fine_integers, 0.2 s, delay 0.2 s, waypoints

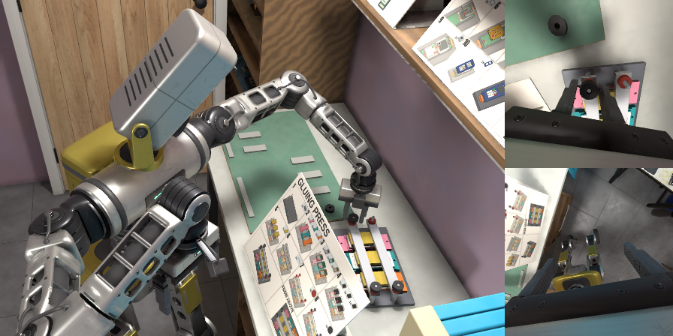R 307 -150 419, 0 0 -100, 0 -100 0, 110. L 347 512 80, 0 0 -100, 92 39 0, 36. Base. Camera 710 -574 1211, -42 62 -66, 80 60 5
30699,-14958,41880,-31416,1,-1,11000,34702,51200,7984,-17275,-26210,45,3638,0,0,0

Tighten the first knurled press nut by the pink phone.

30702,-14956,41877,-31416,0,1,11000,34742,51175,7980,-25435,-18395,27,2438,-1,2,0
